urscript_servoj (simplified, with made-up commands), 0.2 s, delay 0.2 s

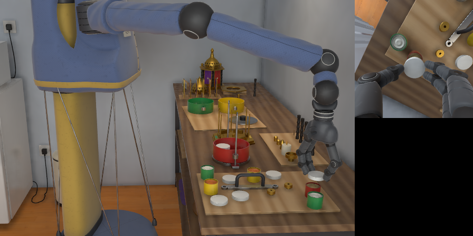R joints 95 36 -129 41 -68 29 -35, 963 -634 95, 0 0 -100, -70 72 0, 48, tips 0 -36 177, 15 35 178, -15 35 178. Torso joints 744. Base. Camera 753 -2024 677, -17 94 -29, 98 18 0
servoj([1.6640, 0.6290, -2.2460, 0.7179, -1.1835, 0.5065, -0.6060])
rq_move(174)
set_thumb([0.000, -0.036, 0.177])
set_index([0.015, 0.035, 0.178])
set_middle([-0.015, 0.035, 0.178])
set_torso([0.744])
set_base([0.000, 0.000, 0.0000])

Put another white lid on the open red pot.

servoj([1.6606, 0.6415, -2.2409, 0.7330, -1.1766, 0.4958, -0.6023])
rq_move(199)
set_thumb([0.000, -0.032, 0.175])
set_index([0.015, 0.031, 0.178])
set_middle([-0.015, 0.031, 0.178])
set_base([0.000, 0.000, 0.0001])
